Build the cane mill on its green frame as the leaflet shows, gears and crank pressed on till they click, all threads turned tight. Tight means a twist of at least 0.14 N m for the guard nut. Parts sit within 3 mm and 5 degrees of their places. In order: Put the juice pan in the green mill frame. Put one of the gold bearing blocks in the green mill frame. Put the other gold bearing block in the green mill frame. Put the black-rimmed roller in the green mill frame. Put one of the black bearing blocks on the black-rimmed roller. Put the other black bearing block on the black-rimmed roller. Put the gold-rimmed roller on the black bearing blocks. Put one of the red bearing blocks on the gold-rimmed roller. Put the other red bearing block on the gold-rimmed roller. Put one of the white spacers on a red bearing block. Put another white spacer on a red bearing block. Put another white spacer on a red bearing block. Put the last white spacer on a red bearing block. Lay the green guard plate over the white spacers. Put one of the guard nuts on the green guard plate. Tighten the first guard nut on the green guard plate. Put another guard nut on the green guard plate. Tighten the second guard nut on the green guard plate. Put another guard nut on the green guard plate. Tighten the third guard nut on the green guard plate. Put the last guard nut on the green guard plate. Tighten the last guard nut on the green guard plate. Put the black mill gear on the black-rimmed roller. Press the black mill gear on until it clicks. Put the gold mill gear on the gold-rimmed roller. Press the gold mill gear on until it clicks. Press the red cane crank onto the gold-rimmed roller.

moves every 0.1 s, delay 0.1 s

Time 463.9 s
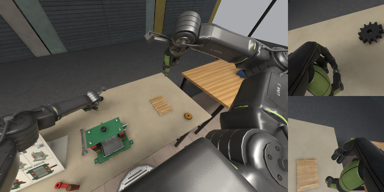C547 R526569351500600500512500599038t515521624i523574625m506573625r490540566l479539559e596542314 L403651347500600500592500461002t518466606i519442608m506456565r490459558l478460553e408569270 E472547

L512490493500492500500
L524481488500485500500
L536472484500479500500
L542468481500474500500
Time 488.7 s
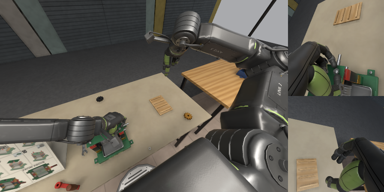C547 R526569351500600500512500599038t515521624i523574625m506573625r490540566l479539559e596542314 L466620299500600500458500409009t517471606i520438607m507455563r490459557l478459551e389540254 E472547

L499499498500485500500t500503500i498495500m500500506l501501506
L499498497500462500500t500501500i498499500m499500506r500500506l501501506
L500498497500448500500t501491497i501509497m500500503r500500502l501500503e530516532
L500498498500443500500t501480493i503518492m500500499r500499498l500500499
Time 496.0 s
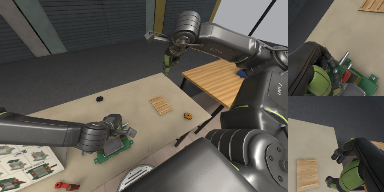C547 R526569351500600500512500599038t515521624i523574625m506573625r490540566l479539559e596542314 L466620298501600500503500400003t518467607i518441608m506457574r490460566l479461560e396544262 E472547

Lt501485492i502513492m500500497r500500497l500500498
Lt503476485i504520485
Lt503476484i504522483m500500497r500500497l501500497
L500500498t503475483i503524482m500500497r500500497
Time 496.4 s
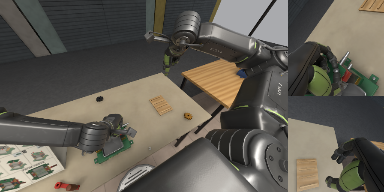C547 R526569351500600500512500599038t515521624i523574625m506573625r490540566l479539559e596542314 L466620298501600500503500400001t518466606i521443607m506457572r490460564l479461558e396544262 E472547

Lm500500497r500500497l501499497
Lt505475482m500500497r500500497
Lm500500497r500500497l500500498
L498501498500502500500m500500497r500499497l500500498
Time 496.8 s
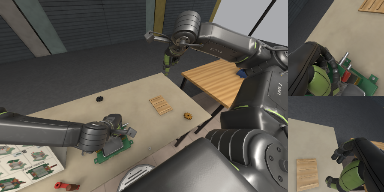C547 R526569351500600500512500599038t515521624i523574625m506573625r490540566l479539559e596542314 L466619298501600500503500400001t517465607i519442608m506456568r490460560l479460555e395544262 E472547

L499501498500510500500
L499501499500519501500i506525480m500500497l500499498
L499501499500525500500m500499498r499499498
L499501499500528500500
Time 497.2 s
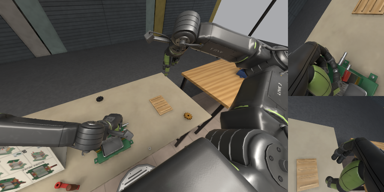C547 R526569351500600500512500599038t515521624i523574625m506573625r490540566l479539559e596542314 L466619298500600500488500401001t518465607i518442608m506456565r491459558l479460553e393543259 E472547

L499501499500529500500
L500501499500528500500m500499499r500498499l500499499
L499501499500522500500
L499501498500515500500
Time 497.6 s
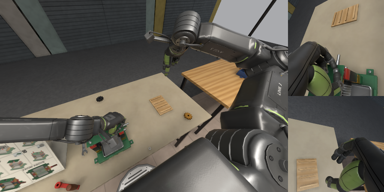C547 R526569351500600500512500599038t515521624i523574625m506573625r490540566l479539559e596542314 L466619298500600500449500414002t519466607i518442608m506455563r490458556l478459551e389537254 E472547

L499501498500509500500
Lt501481488i504519487
Lt500494497i501506497
Lt500501500i500499500
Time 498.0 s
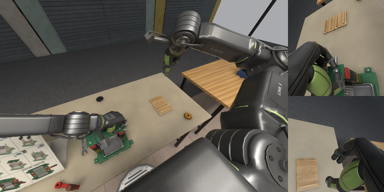C547 R526569351500600500512500599038t515521624i523574625m506573625r490540566l479539559e596542314 L466619298501600500437500422002t519466607i518442608m506455563r490457556l478458551e390534253 E472547

Lt500504500i500497500
Lt500506502i499494500m500500501r500500501l500500501
Lt499508501i499491500m500501505r500501502l500501501
Li499491500m500501506r500502506l501502505
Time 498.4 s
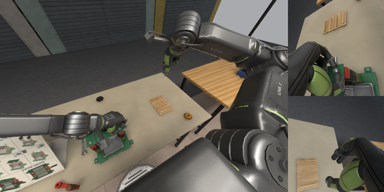C547 R526569351500600500512500599038t515521624i523574625m506573625r490540566l479539559e596542314 L466620298501600500437500422006t519469607i518439608m506455563r490457556l478458551e390534253 E472547

Lt498506500m500500506r500501504l500501503
Lm500500506r500501506l501501505
Lt499500500i500500499m500501506r500501506l501501505
Lt500489497i501510497m500501502r500501503l501501503
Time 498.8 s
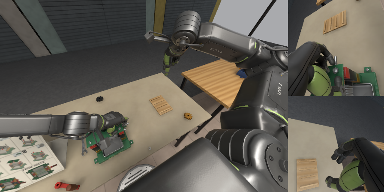C547 R526569351500600500512500599038t515521624i523574625m506573625r490540566l479539559e596542314 L466620298501600500437500422016t517475606i517431607m506456570r490459561l478460555e390534253 E472547

Lt502480492i503518492m500500497r500500498l500500499
L500500499t503474487i505523487m500500497l501500497
L500499499500495500500t500507503i499494504m500500502r500500502l500500502
L500498499500477501500t500508503i499493504m500500502r500500502l500500502e500517506
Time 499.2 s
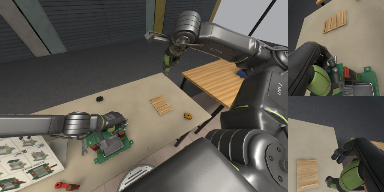C547 R526569351500600500512500599038t515521624i523574625m506573625r490540566l479539559e596542314 L466620298500600500437500422002t518466604i519440604m507456571r490459563l479461557e390534253 E472547

L500497499500458501500t500510503i498491504m500500502r500500502l500500502
L500497499501448500500t500504501i499494502m500500502r500500501l500500501
L499498499501445500500e529519532
L500499499501445500500
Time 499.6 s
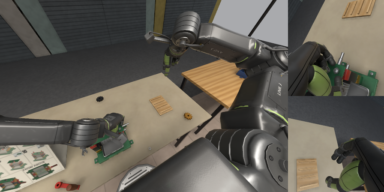C547 R526569351500600500512500599038t515521624i523574625m506573625r490540566l479539559e596542314 L466620298500600499485499401014t517474607i517432608m507457573r490460565l479461559e392543259 E472547

L500499498500449501500t500497500i500504500
L500499497500467501500t500493498i501507497m500500499r500500499l500500499
Lt501484493i503516492m500500497r500500497l501500497
Lt503477487i505521486
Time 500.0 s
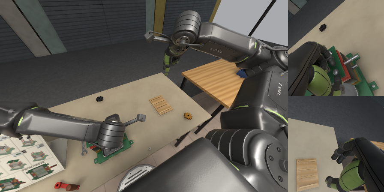C547 R526569351500600500512500599038t515521624i523574625m506573625r490540566l479539559e596542314 L466619297501600500552500414009t517470606i517435608m507457574r490460566l478461560e406549270 E472547

Lt503479488i504516490m500500497r500500497l501499497
L498499500t502483491i502511495m500500497r500500497l501499497
Lt499505501i498492505m500500502r500500502l500500502
L498501501t499507501i498491505r500499503l500501504
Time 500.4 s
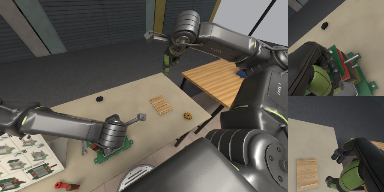C547 R526568351500600500512500599038t515521624i523574625m506573625r490540566l479539559e595542314 L466619297501600500553500415000t519465605i519443604m507456570r490460562l479460556e406549271 E472547

L498502501t498502500i498496503m500500504r500500504
Lt501488495i502511495m500500499r499500500l500499500
L500500498t503477488i505522488m500500497r500500497l500500497
Lt504474484i505522485r500500497l501500497
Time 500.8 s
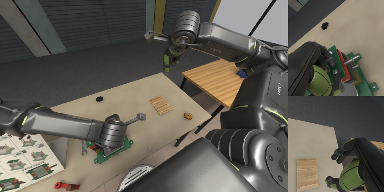C547 R526569351500600500512500599038t515521624i523574625m506573625r490540566l479539559e596542314 L466620297500600500553500415004t518468606i518440606m507457573r490460565l479461559e407549271 E472547

Lm500500497r500500497l501500498
Lt504474483i505521485m500500497r500500497l501499498
Lm500500497l500500498
Lm500500497r500500497l500500498
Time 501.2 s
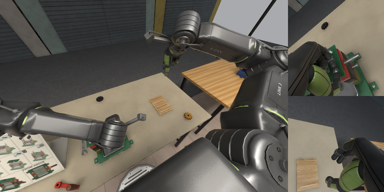C547 R526569351500600500512500599038t515521624i523574625m506573625r490540566l479539559e596542314 L466619298500600500552500415001t518466606i519442607m507457569r490459561l479460556e407549271 E472547

hold
L499501500500501500500m500500497r500499497l500499498
L499501500500509500500
L499501500500518500500
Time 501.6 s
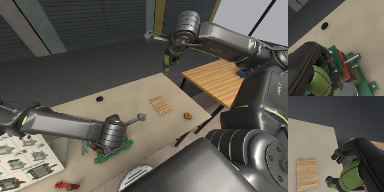C547 R526569351500600500512500599038t515521624i523574625m506573625r490540566l479539559e596542314 L466619298500600500552500415001t518465607i519442607m507457566r490459558l479460553e406549271 E472547

L499501500501525500500m500499498r499499499l500499499
L499501501501528500500
L499501501500530500500
L500501500500529500500
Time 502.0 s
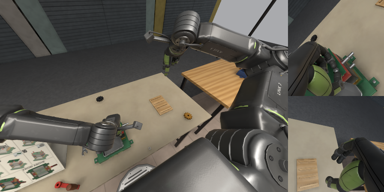C547 R526569352500600500512500599038t515521624i523574625m506573625r490540566l479539559e596542315 L466619298500600500521500402002t520465607i518441607m507456563r490458556l478459552e399546266 E472547

L501501500500523500500
L501501500500516500500t498475482i505522483m500499500r500499499
L501501499500510500500
Lt498480487i504518487
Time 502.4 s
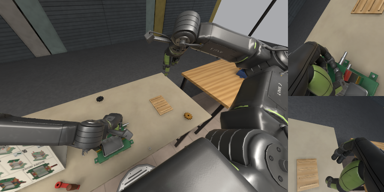C547 R526569352500600500512500599038t515521624i523574625m506573625r490540566l479539559e596542314 L466619298500600500489500401002t523466607i518441607m507455563r490458556l478459551e393543259 E472547

Lt499493496i502507496m500501500
Lt500501500i500499500r500501500
Lt500503500i499497500
L500501499t501506501i499494500
